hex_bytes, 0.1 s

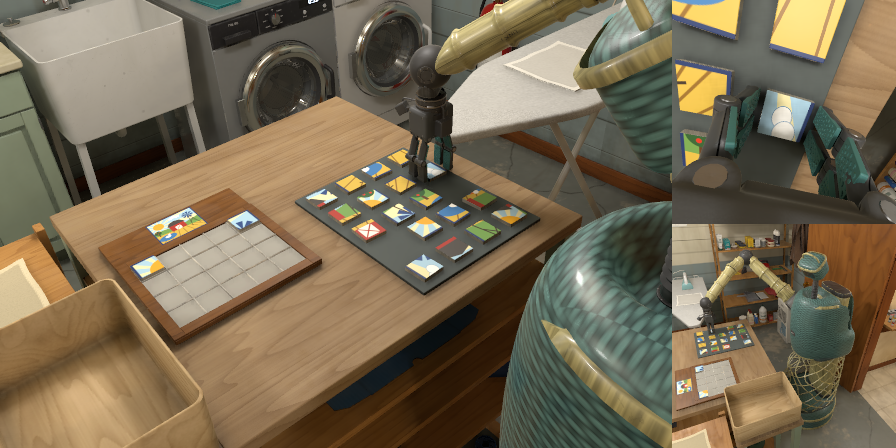R 147 764 1226, 0 100 0, 81 0 58, 62. Base. Camera 794, -5 59 80, 100 8 0

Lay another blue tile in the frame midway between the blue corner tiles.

800800800800800800955800800800
